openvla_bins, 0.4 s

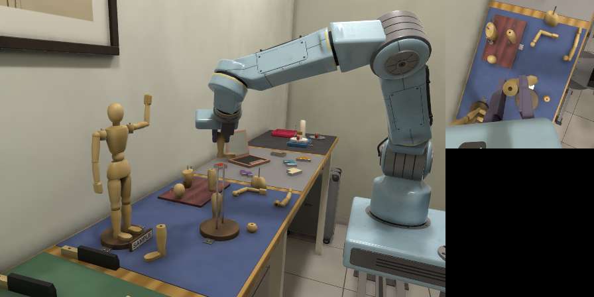R 6 -29 870, -6 62 79, 100 1 7, 21. Base. Camera 1223, 2 -97 -24

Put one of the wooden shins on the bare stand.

122 128 66 127 183 142 0 128 128 128
